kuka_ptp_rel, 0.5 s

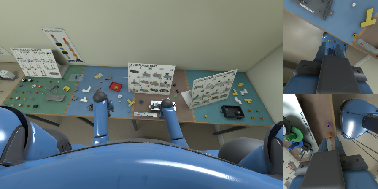R joints -12 -7 100 0 -93 103, 386 -150 872, -1 0 -100, -100 1 1, 28. L joints 9 -8 117 0 -108 8, 376 265 960, 0 0 -100, 30 -95 0, 33. Torso joints 817. Base. Camera 97 3 1726, 50 2 -87, 5 -100 0

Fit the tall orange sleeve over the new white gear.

R: PTP_REL {A1 -0.21, A2 0.32, A3 -3.78, A4 0.01, A5 3.44, A6 0.21}
L: PTP_REL {A1 -0.01, A2 0.04, A3 -0.06, A4 0.00, A5 0.00, A6 0.01}
